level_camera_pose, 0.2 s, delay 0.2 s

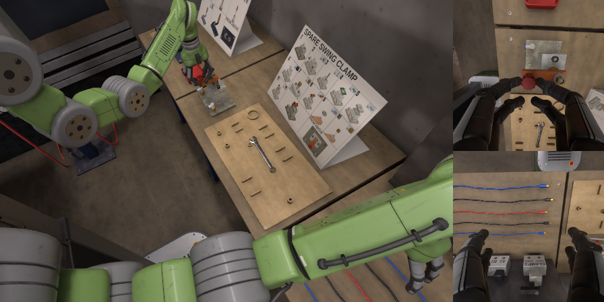R 233 548 119, 0 100 0, -46 0 89, 126, tips 18 -74 147, 18 74 147, -18 74 147, -18 -74 147. L -188 665 769, 0 100 0, 88 0 47, 21, tips 18 18 147, 18 -19 147, -18 -14 145, -18 12 145. Base. Camera 817, -11 83 54, 99 14 0
R558637280500600500454500589126t500500500i500500500m500500500r500500500 L453666442500600500588500547021t500500500i500500500m500500500r500500500 B500500500

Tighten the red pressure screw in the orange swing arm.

L449666442500600500587500452006t500497499i501506498m500499501r500501500
